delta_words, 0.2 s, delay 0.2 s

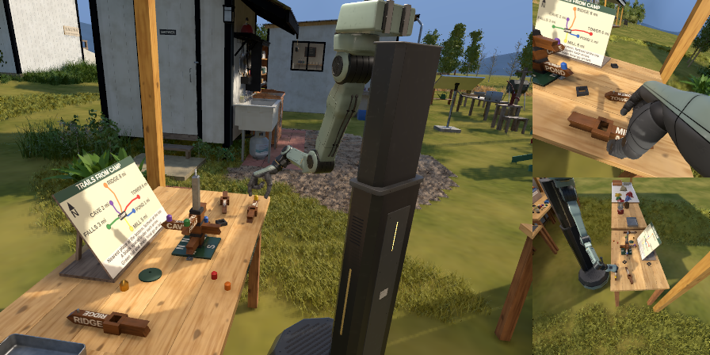R -11 643 1583, -11 93 -36, -98 -4 20, 39, tips 20 16 149, 20 96 150, 8 52 89, -13 48 80. Base. Camera 740, 2 33 94, 100 -5 0

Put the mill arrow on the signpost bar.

R right 1 down 2 near 6 tipnear 2 ccw 4 open 1t500500500i500500500m500500500r500501499 B500500500
